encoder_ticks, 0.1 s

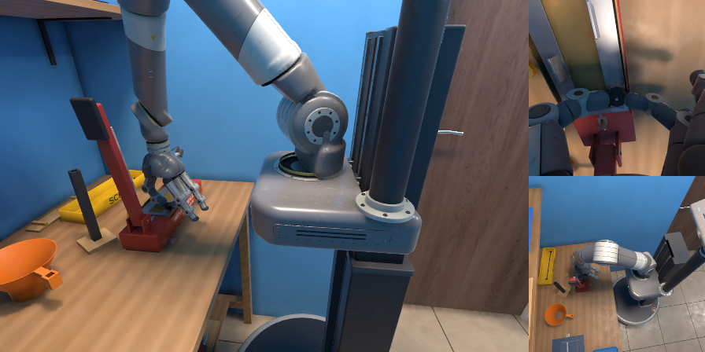R joints -19 35 -39 127 34 36 130, 461 -112 79, 0 0 -100, -97 22 0, 18, tips 0 -22 157, 30 103 172, 0 20 160, -30 107 171. Torso joints 811. Base. Camera 85 561 511, 11 -90 -43, -99 -12 -1
1835,2446,1608,3497,2434,2463,3531,18,0,-22,157,30,103,172,0,20,160,-30,107,171,811,0,0,2048

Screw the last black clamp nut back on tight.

1797,2464,1567,3496,2472,2485,3697,3,0,-16,155,30,97,175,0,10,155,-30,109,170,810,0,0,2048
